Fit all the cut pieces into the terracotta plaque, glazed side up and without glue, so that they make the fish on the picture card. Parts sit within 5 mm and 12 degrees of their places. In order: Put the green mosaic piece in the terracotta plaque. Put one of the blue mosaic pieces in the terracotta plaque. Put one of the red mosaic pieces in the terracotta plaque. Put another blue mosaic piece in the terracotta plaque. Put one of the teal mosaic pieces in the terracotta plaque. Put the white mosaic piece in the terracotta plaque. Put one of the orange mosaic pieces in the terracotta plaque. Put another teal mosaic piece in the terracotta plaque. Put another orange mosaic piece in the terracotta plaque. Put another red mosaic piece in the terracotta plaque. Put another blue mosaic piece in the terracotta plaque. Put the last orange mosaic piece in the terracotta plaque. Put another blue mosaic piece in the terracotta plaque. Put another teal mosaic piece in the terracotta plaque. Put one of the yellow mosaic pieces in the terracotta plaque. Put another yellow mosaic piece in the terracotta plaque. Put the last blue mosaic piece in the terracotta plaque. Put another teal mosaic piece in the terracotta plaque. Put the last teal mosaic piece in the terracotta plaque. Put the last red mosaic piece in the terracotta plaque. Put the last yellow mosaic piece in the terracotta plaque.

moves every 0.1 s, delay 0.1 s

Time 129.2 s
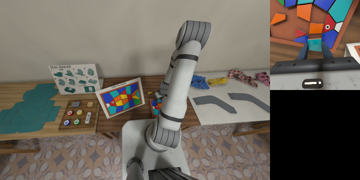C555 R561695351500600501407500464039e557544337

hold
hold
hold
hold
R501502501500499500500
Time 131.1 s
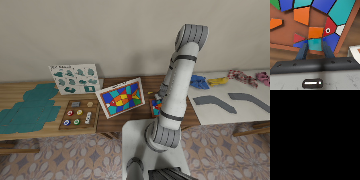C555 R561699349500600500406500466045e559547341

R492485509500494500500
R485488517500488500500
R478493529500481500500
R473497539500475500500
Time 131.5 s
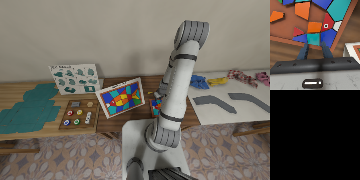C555 R558694353500600501409500458039e555543338

R469499546500470500500
R467500551500468500500
R466500552501467501500
R465500552501467501500
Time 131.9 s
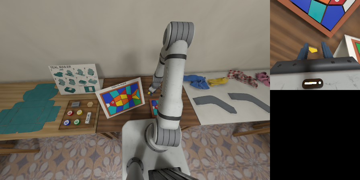C555 R545693373500600500437501423039e541547343

R464499550501467501500
R461499549500466500500
R457499545500466500500
R455501541501468500500
